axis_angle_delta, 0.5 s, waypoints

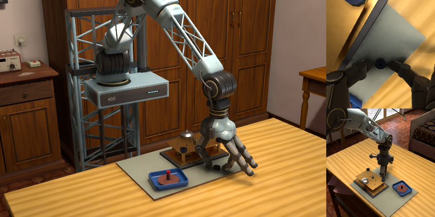R 784 89 31, 0 1 -100, 81 59 1, 33, tips 0 -29 176, 30 119 162, 0 27 178, -30 122 160. Camera 1799 -636 699, -83 43 -35, 46 89 -1

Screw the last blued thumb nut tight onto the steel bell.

position: 0.0 0.0 -0.1; rotation: -0.10 0.03 0.99 0.9; gripper: 2.2; thumb: 0.0 0.5 0.0; index: 0.0 0.6 -0.6; middle: 0.0 -0.7 0.0; ring: 0.0 0.3 -0.3
